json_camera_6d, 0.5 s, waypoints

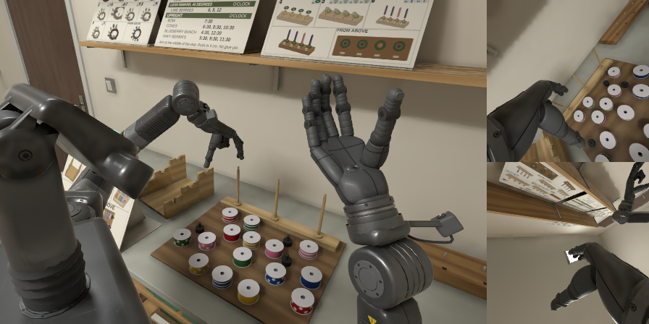R 145 -89 359, -8 -91 -42, -27 -38 88, 96, tips 15 -12 123, 21 106 124, 4 106 125, -13 107 122, -28 104 102. L -58 -8 866, -2 90 43, -82 23 -53, 96, tips 15 12 123, 23 -106 124, 6 -106 125, -10 -40 69, -21 -38 67. Base. Camera 692, 2 -90 -43
{"right": {"position": [0.145, -0.089, 0.359], "rotation": [0.959, -0.183, 0.218, -0.273, -0.381, 0.883], "gripper": 0.096, "thumb": [0.015, -0.012, 0.123], "index": [0.021, 0.106, 0.124], "middle": [0.004, 0.106, 0.125], "ring": [-0.013, 0.107, 0.122], "little": [-0.028, 0.104, 0.102]}, "left": {"position": [-0.058, -0.008, 0.866], "rotation": [0.576, 0.365, -0.731, -0.817, 0.231, -0.528], "gripper": 0.096, "thumb": [0.015, 0.012, 0.123], "index": [0.023, -0.106, 0.124], "middle": [0.006, -0.106, 0.125], "ring": [-0.010, -0.040, 0.069], "little": [-0.021, -0.038, 0.067]}, "base": [0.000, 0.000, 0.000]}

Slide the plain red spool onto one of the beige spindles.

{"right": {"position": [0.145, -0.089, 0.359], "rotation": [0.959, -0.183, 0.218, -0.273, -0.381, 0.883], "gripper": 0.096, "thumb": [0.015, -0.012, 0.123], "index": [0.021, 0.106, 0.124], "middle": [0.004, 0.106, 0.125], "ring": [-0.013, 0.107, 0.122], "little": [-0.028, 0.104, 0.102]}, "left": {"position": [-0.056, 0.020, 0.882], "rotation": [0.625, 0.295, -0.723, -0.781, 0.264, -0.566], "gripper": 0.094, "thumb": [0.015, 0.008, 0.124], "index": [0.024, -0.101, 0.125], "middle": [0.006, -0.101, 0.125], "ring": [-0.010, -0.040, 0.066], "little": [-0.021, -0.039, 0.060]}, "base": [0.000, 0.000, 0.000]}
